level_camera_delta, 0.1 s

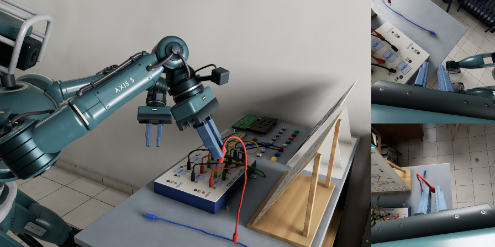R 65 291 609, 46 87 -20, -40 0 -92, 11. L -103 455 1010, -4 77 -64, -100 1 7, 22. Base. Camera 600, 0 36 93, 100 0 0

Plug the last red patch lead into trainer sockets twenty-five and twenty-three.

R501475497500497500489 L500500500 B500500500
